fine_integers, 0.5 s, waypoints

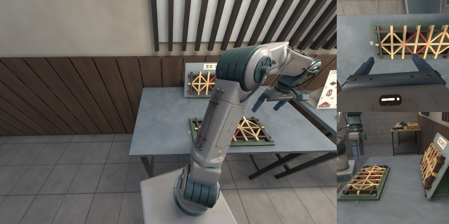R 260 -472 202, 0 0 -100, 19 98 0, 110. Base. Camera 0 127 622, 66 -19 -73, -28 -96 0
26030,-47196,20190,-2959,-31267,42,11000,0,0,0

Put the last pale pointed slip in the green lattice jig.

25840,-46902,22157,-4320,-31106,40,11000,-3,-4,0
